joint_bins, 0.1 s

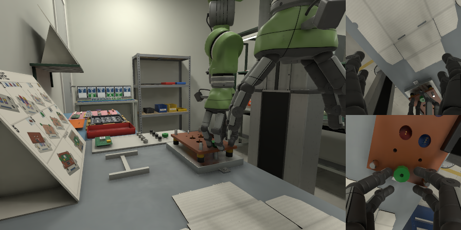R joints -54 6 33 67 131 133 -16, 346 173 71, 0 0 -100, -93 -37 0, 35, tips 18 -25 146, 18 25 147, -18 25 147, -18 -25 147. L joints 32 -25 78 62 115 153 -130, 404 398 174, 0 0 -100, 83 -56 0, 126, tips 18 74 147, 18 -74 147, -18 -74 147, -18 74 147. Torso joints 768. Base. Camera 661 585 228, -38 -91 -16, -92 39 -1

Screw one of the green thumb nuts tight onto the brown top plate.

128 127 129 128 129 127 121 70 128 128 128 128 128 128 128 128 128 128 128 128 128 128 128 128 128 128 128 255 128 128 128 128 128 128 128 128 128 128 128 128 128 128 128 128
